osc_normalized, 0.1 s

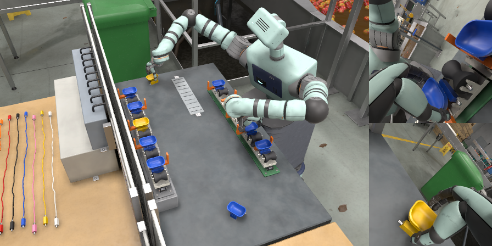R 503 -498 886, 0 0 -100, -7 -100 0, 57, tips 13 5 105, 18 74 105, 4 74 105. L 415 156 929, -10 -19 -98, 95 -30 -4, 56, tips 13 -5 104, 17 -72 105, 4 -73 105. Base. Camera 1245 803 1904, -43 -59 -68, -80 61 -2

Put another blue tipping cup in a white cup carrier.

[0.000, 0.000, 0.000, 0.000, 0.000, 0.000, -0.35, -0.001, 0.011, 0.000, 0.000, -0.016, 0.000, 0.000, -0.020, 0.000, 0.000, -0.003, 0.008, 0.000, 0.000, 0.000, -0.02, 0.003, 0.028, 0.006, -0.007, -0.019, 0.002, -0.002, -0.006, 0.000, 0.000, 0.000, 0.000]
